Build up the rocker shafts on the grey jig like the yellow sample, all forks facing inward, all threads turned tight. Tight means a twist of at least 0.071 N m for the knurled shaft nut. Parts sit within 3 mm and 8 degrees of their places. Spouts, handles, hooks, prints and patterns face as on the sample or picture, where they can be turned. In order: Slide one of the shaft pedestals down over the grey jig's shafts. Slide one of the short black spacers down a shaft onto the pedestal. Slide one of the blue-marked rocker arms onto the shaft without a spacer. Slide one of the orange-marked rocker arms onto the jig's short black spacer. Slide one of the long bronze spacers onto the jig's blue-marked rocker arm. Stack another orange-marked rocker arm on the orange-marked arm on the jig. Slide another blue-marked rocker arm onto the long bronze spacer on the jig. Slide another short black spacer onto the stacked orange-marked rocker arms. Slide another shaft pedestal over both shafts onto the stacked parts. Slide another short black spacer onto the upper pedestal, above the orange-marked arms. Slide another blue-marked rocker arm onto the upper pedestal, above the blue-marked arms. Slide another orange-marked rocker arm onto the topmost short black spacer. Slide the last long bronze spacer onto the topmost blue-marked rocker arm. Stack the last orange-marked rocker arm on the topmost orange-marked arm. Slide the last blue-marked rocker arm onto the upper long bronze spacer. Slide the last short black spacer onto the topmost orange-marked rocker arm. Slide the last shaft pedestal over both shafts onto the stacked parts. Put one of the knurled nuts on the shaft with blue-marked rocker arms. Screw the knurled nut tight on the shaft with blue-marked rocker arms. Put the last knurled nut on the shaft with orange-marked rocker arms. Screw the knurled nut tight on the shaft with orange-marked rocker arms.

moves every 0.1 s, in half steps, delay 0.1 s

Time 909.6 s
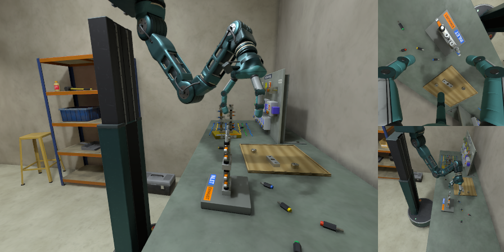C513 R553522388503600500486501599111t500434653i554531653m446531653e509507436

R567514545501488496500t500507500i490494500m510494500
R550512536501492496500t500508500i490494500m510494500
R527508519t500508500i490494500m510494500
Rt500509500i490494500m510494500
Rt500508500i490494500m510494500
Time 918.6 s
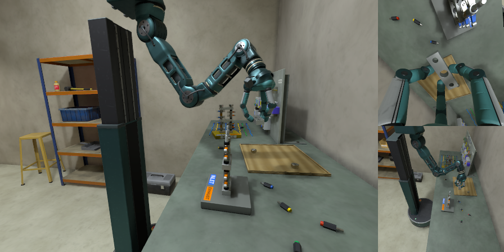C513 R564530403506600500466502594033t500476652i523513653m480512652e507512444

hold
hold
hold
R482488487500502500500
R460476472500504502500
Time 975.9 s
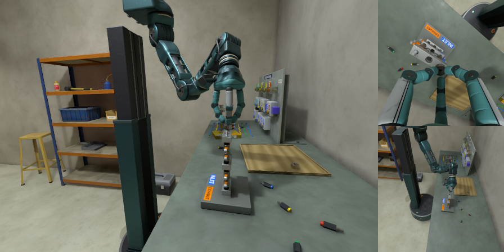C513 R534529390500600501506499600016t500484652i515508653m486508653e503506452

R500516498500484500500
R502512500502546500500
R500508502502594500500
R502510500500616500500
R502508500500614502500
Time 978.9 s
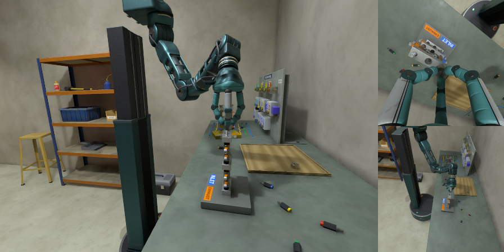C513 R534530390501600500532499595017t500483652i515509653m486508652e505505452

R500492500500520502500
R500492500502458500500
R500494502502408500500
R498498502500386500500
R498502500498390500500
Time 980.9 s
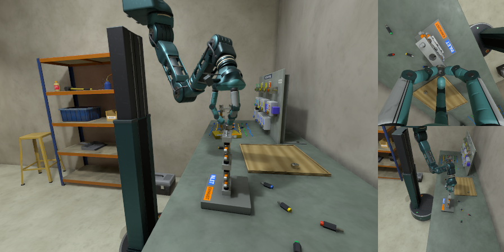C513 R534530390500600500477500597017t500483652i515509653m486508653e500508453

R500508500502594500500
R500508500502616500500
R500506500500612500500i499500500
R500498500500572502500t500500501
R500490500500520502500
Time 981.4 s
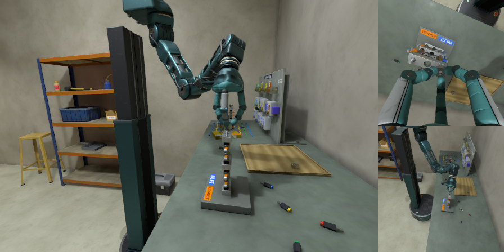C513 R534531389501600500550499587017t500483652i515508652m486508653e506504451

R500490500500458502500
R500496502502408500500
R498500502500386500500
R498500502498392500500t500500499
R498500500498432500500
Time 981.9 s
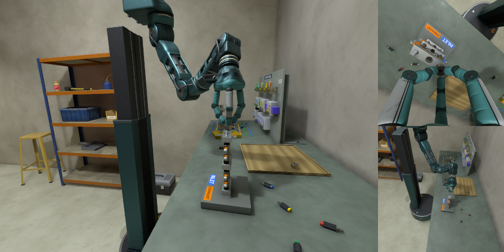C513 R534529390500600501506499600017t500483653i514508652m486508653e503507452

R500502498500476500500
hold
hold
hold
hold
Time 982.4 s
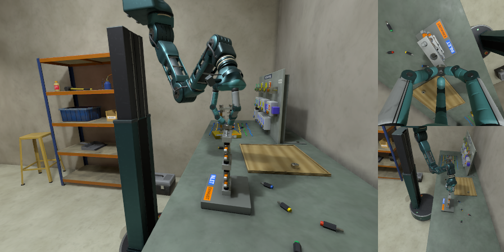C513 R534530389500600500476500597017t500483652i514508652m486508653e500508453

hold
hold
R500508500
R500514500500508500500
R500512502500548500500
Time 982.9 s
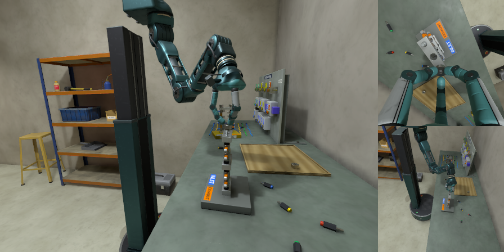C513 R534530389500600500476500597017t500483652i514508652m486508653e500508453

R500510502502592500500
R500508500502614500500
R502506500500612502500t500501501i501501501
R500500500500572502500
R500492500500518502500i501501501
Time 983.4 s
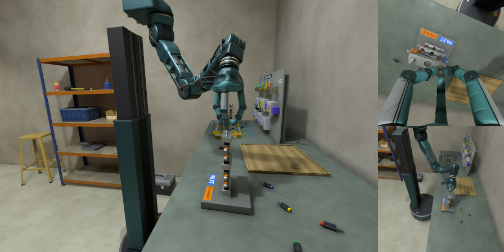C513 R534530389501600500550499587016t500483652i514508652m485508653e507504451

R500492500502456500500m500500499
R500496502502408500500
R498500502500386500500
R498502502498390500500i500500499
R498508500498430500500m500500501
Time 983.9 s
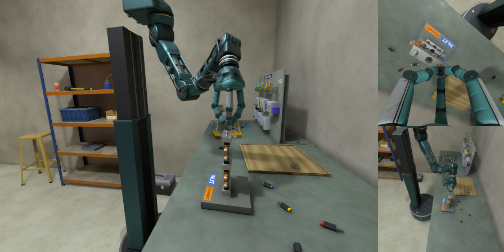C513 R534529390500600501506499600017t500484653i515508653m486508652e503507452

R500514498500484500500
R502512500500546500500t500499499
R502510502502594500500t500498500
R502510500502616500500
R500508498500614502500
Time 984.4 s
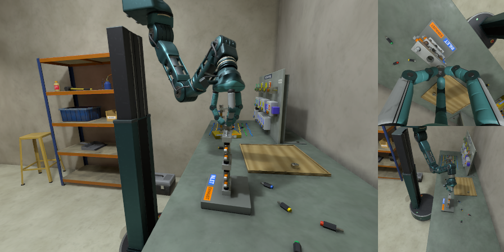C513 R534530390500600500510500600016t500484652i515508652m486508652e503507453

R500500500500574502500
R500492500500520502500t500498501
R498492500502458500500
R498494500502408500500
R498498502500386500500t500501500
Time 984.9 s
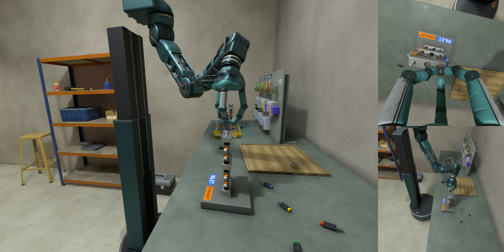C513 R534530389500600501547499588017t500483653i515508652m486508653e507504450

R498502502498390500500
R498510500498432500500
R500516498500484500500
R502512500500546500500
R502508502502594500500
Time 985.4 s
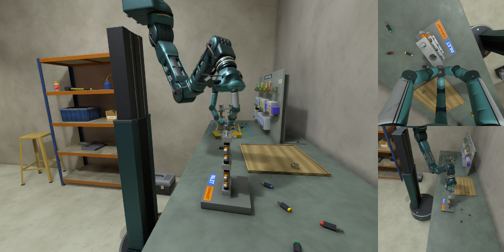C513 R534530389500600500482500598016t500485652i515508652m485508653e501508453

R502508500502616500500
R502508500500614500500t500499501
R500500500500572502500
R500492500502520502500
R500492500502458502500
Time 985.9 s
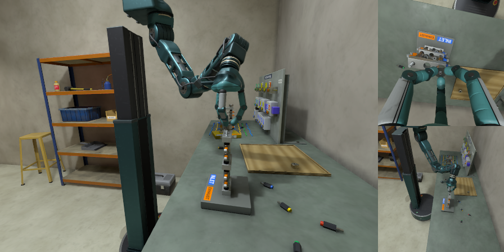C513 R534530390501600500557500582017t500484652i515508652m486508653e507503450

R500494500500408500500
R498498502500388500500
R498502502500390500500
R498510500498430500500
R500516498498484500500
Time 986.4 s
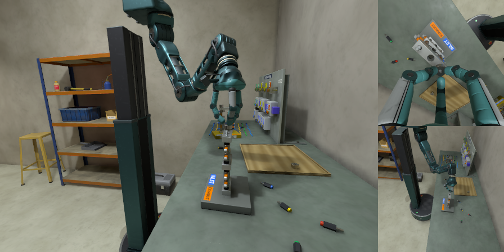C513 R534529390499600501486499599017t500483653i515508652m486508653e501508452

R500512500500546500500
R500510500502594500500t500500499
R502510500502616500500
R502506500502614500500
R500498500500574502500
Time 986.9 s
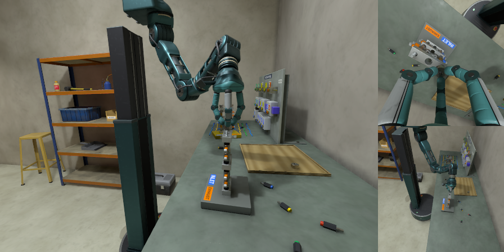C513 R534531390501600500541499591017t500483652i515508652m486508652e506504451

R500492500500520502500
R500490500500458502500t500500501
R498494502502408500500
R498498502500386500500
R498502500498390500500
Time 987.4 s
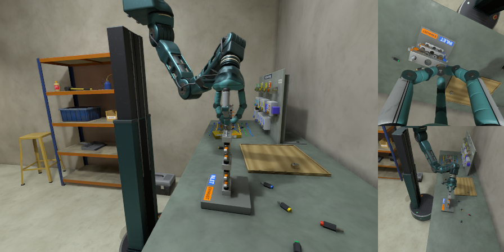C513 R534529390500600501528499596017t500483653i515508652m486508653e505505451

R498510498498432500500
R500516498500484500500
R502512500502546500500
R500510502502594500500
R502508500500616500500
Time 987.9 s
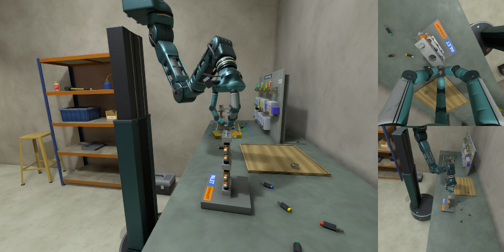C513 R534531389500600500490500600017t500484653i515508652m486508652e501508453

R500506500500614502500
R498500500502574502500
R498492500502520502500
R498490502500458502500
R497494504500408500500
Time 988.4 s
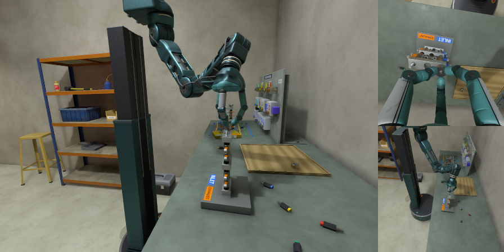C513 R534530389500600501557499582017t500483653i515509652m486508653e508503450

R497498504500386500500
R500502500500390500500
R500510498500432500500
R500516498500484500500
R500512500500546500500
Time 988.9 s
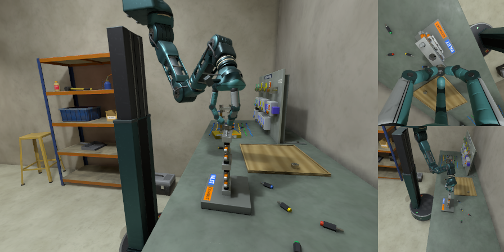C513 R534530389500600500476499597017t500484653i515509652m486508653e500508453

R500508502500594500500
R500508500500616500500
R498508500502614502500
R496500501502574502500
R497490504502520502500t500499500i498499500
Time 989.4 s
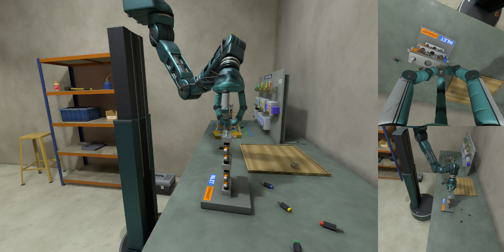C513 R534531389501600500550500587018t500484652i516509652m485508653e507504451

R497490504502458500500m501500499
R500494502500410500500
R500500502498388500500
R500502500498390500500
R498502498500430500500
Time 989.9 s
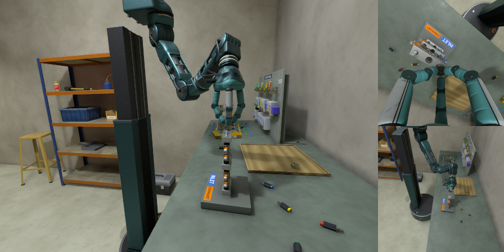C513 R534529390500600501506499600016t500483652i514508652m486508652e503507452

hold
hold
hold
hold
hold
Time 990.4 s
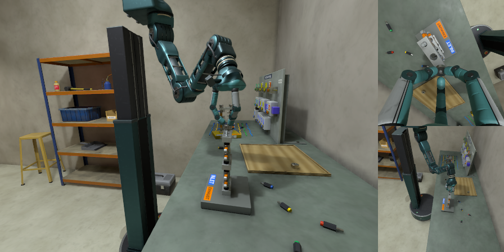C513 R534530389500600501476499597016t500483652i514508652m486508652e500508453

hold
hold
hold
R500500500
hold
hold
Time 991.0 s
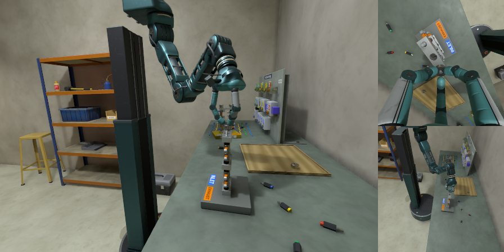C513 R534530389500600501476499597016t500483652i514508652m486508652e500508453

Rt500494500i506503500m494503500
Rt500491500i509505500m491505500
hold
hold
hold
hold
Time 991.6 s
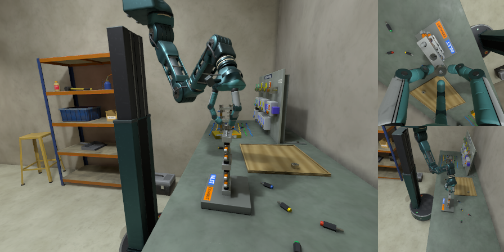C513 R534530389500600501476499597036t500474652i523513652m477513652e500508453

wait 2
R500502500
R500506500
R500512500
R500516500
R500516500
R500514500
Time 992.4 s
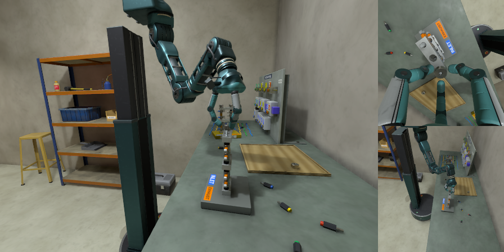C513 R534532389500600501476499597036t500474652i523513652m477513652e499509453

R500510500
hold
hold
hold
Rt500505500i496497500m504498500
Ri491495500m509495500
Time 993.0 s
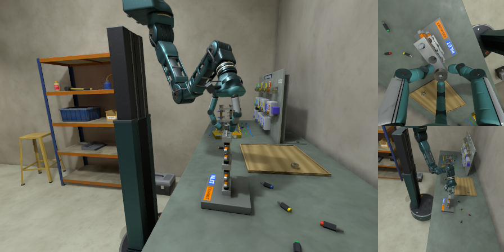C513 R534534389500600501476499597036t500474652i523513652m477513652e499509454

Rt500505500i496498500
Rt500505500i496497500m504498500
Rt500501499i498499499
Rt500504498i493496497m506496497
Rt500508496i488493494m512493494
Rt500507497i489494495m511494494
hold
Rm510494495
hold
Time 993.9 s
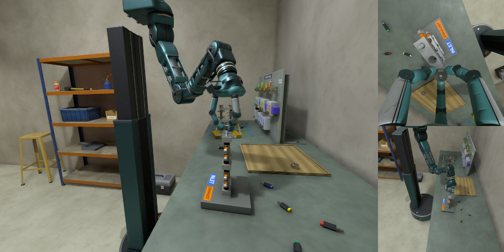C513 R534534389500600501476499597023t500480652i516510652m483510652e499509454

hold
R498498500500512500500
R498498500500534500500
R500500500498550500500
R500500500498554500500
R500498500500556500500t500508496i489494494m512493494
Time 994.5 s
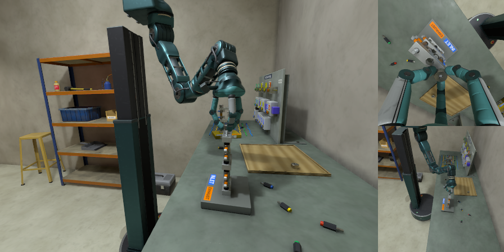C513 R534534389500600500503500600022t500480652i516509652m483510652e500509454

R500498500500558500500t500510496i488493494m514492493
R500500498500558500500
R501500496500556502500t500512495
R498498498500544502500
R498498498500522500500
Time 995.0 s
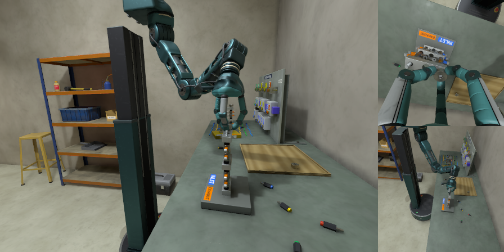C513 R534534389500600500551500586022t500480652i516509652m483510652e506505452

hold
R498500500500504500500t500510496i487492493
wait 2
Rt500505498i493496497m507496497
Rt500500499i499500500m501500500
Rt500499500i501500500m499500500
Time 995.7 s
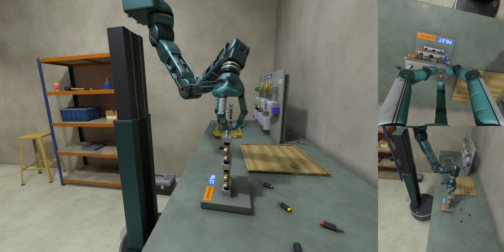C513 R534534389500600500555500584023t500480652i516509652m483510653e506504451

Rt500499500i502501500m499500500
R500500498t500498500i502501500m499501499
Rt500497500i503502500m499501499
Rt500494500i506503500m495503499
Rt500496500
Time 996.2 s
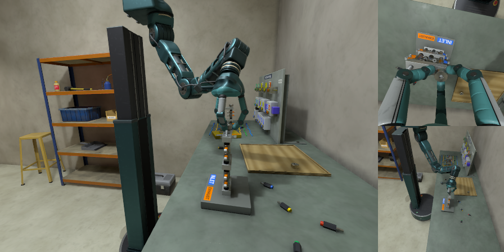C513 R534534389500600500556500583029t500476652i519511652m480512652e507504451

hold
Rt500499500
hold
hold
R500490500
R500476500500498500500
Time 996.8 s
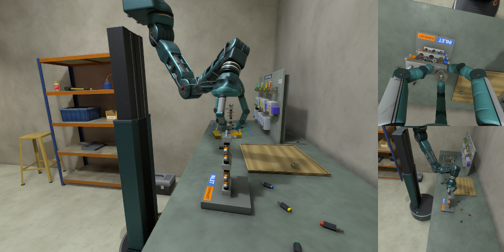C513 R534533389500600500556500583039t500473652i524514653m476514652e507504451

R500468500500482500500
R500468502500456500500
R504462503500442500500
R514448503502446500500
R537436507502456502500
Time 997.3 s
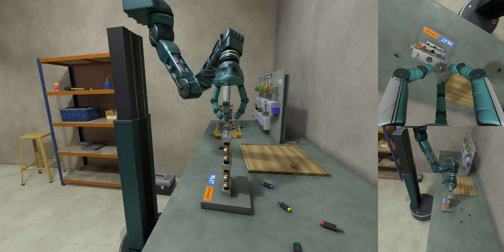C513 R535523390500600501522499598039t500473652i524514653m476514652e507503450

R568430515503464505500
R596434522505466507500
R609446526502466509500
R605460527503468507500
R589470526503472505500
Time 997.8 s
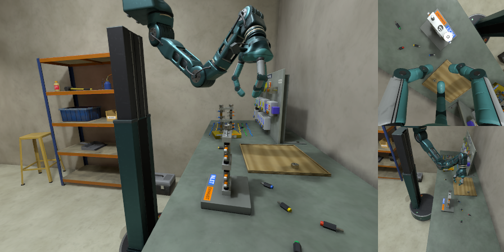C513 R556508395493600502492497600039t500472652i524514653m476514652e520492447

R558482519502480500500
R525492509
hold
hold
R498500498500500500500
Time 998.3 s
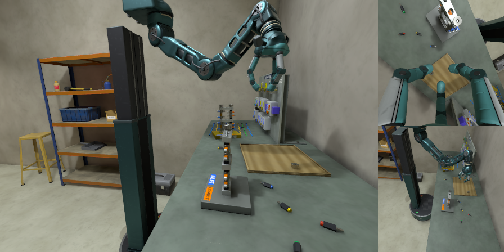C513 R567505398492600503480496598039t500472652i524514653m476514652e527485448

hold
hold
R500502500
R500508500e500510502
R500518500e500520502
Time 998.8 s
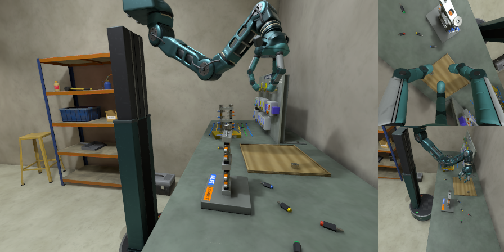C513 R566505398492600503480496598039t500472652i524514653m476514652e527485448

R500528502e500530500
R500536500e500538500
R500544500e500544500
R500550500e498548502
R500554500e497550504
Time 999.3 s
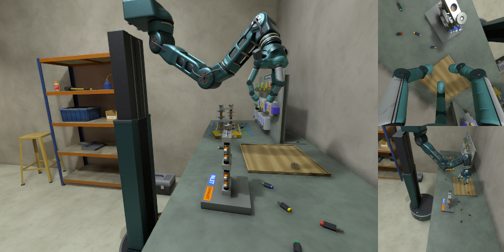C513 R566515398492600503480496598039t500472652i524514653m476514652e527494448

R500552500e497548504
R500542500e500542502
R500538502e500540500
R500540500e500542500
R500544500e500544500
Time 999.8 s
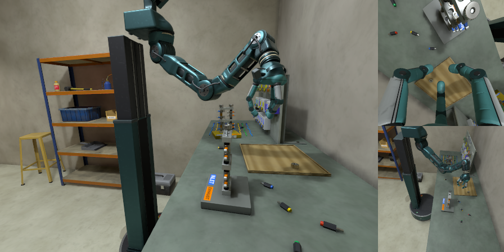C513 R566527398492600503480496598039t500472652i524514653m476514652e527506448

R500544500e500544500
R500540500e500542500
R500540500e500542500
R500542500e500544500
R500544500e500544502
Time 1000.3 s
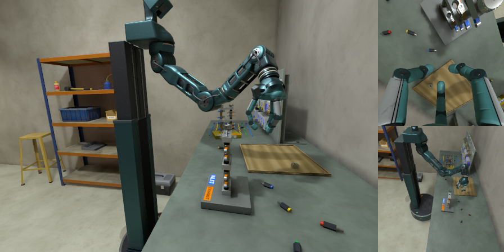C513 R566539398492600503480496598039t500472652i524514653m476514652e527518448

R500544500e500544502
R500542500e500542502
R500540502e500542502
R500538502e500540500
R500540500e500540500
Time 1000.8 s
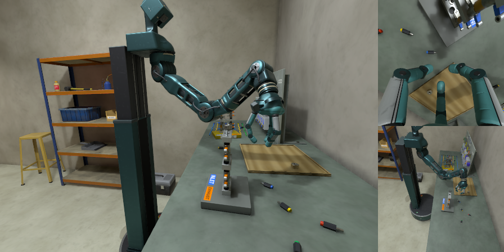C513 R566551398492600503480496598039t500472652i524514653m476514652e527530448

R500540500e500540500
R500538500e500540500
R500540500e500540500
R500538500e500540500
R500534500e502538498
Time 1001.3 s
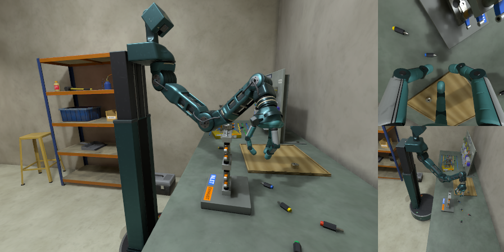C513 R566563398492600503480496598039t500472652i524514653m476514652e527543448

R500522500e505530497
R500512500
hold
hold
hold
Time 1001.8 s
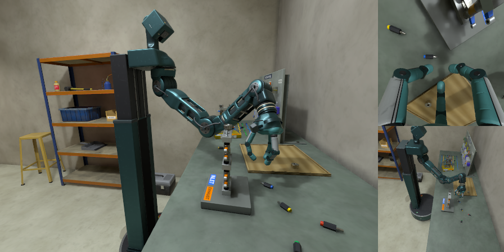C513 R566566398492600503480496598039t500472652i524514653m476514652e527547448

R500502500
hold
R508500503500498500500
R528492513500490498500
R554486526499480496500
R576480538499470496500
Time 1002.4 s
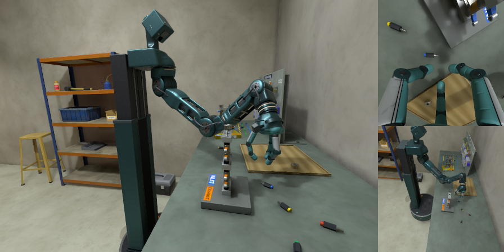C513 R569566399492600503477496597039t500472652i524514653m476514652e528546449

R589478547501466496500
R595478548501464494500
R595486548499464494500
R595496550499464494500
R589512547499466494500
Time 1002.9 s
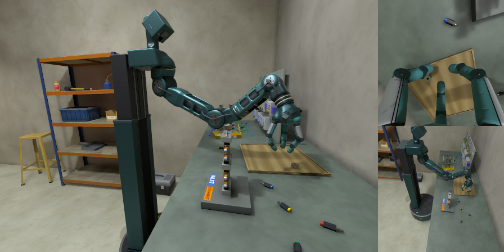C513 R593560411496600500448498586039t500472652i524514653m476514652e538538455

R572544538499472494500
R552570526501480494500
R526574513501490496500
R506560501
R498534500
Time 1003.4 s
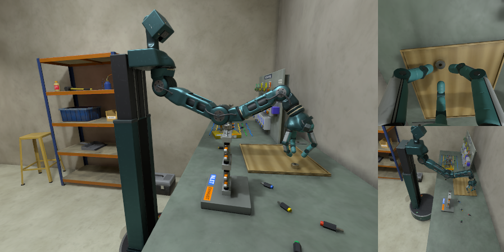C513 R610572420499600500430500572039t500472652i524514653m476514652e542536460

R498510500
hold
hold
hold
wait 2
R500506500
